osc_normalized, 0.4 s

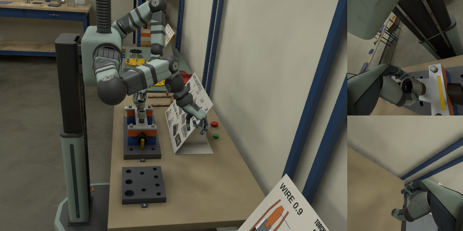R 408 -430 250, 0 0 -100, 90 -43 0, 40, tips 13 13 105, 20 66 106, 6 65 105, -9 34 55. L 224 -28 172, 6 -2 -100, 71 70 3, 37, tips 13 -13 104, 20 -63 105, 5 -63 105, -8 -36 48. Base. Camera 131 -1363 808, 17 87 -46, 98 -15 8

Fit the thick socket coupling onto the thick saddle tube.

[0.000, 0.000, 0.000, 0.000, 0.000, 0.000, 0.00, 0.000, 0.000, 0.000, 0.000, 0.000, 0.000, 0.000, 0.000, 0.000, 0.000, 0.000, 0.000, 0.006, -0.002, -0.006, 0.000, 0.000, 0.000, -0.04, -0.005, 0.092, 0.012, 0.006, -0.052, 0.007, 0.000, -0.053, 0.011, 0.000, 0.000, 0.000, 0.000, 0.000, 0.000]
